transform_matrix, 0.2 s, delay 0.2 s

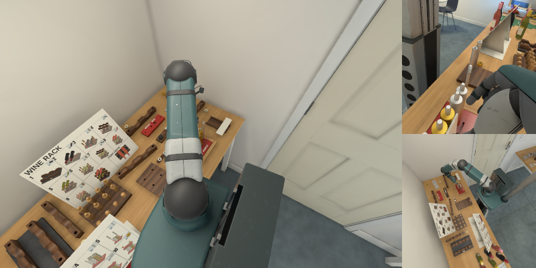R 246 -407 190, -49 1 -87, 9 99 -4, 33, tips 15 14 124, 15 80 125, 6 43 74. Base. Head -65 55. Camera -30 107 940, 24 -52 -82, -91 -42 0
matrix: -0.865 0.094 -0.493 0.246 0.102 0.995 0.011 -0.407 0.491 -0.041 -0.870 0.190; gripper: 0.033; thumb: 0.015 0.014 0.124; index: 0.015 0.080 0.125; middle: 0.006 0.043 0.074
base: 0.000 0.000 0.000
head: -1.141 0.956

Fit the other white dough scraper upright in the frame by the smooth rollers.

matrix: -0.866 0.095 -0.491 0.248 0.102 0.995 0.013 -0.408 0.489 -0.039 -0.871 0.192; gripper: 0.034; thumb: 0.015 0.013 0.124; index: 0.015 0.080 0.126; middle: 0.006 0.043 0.073
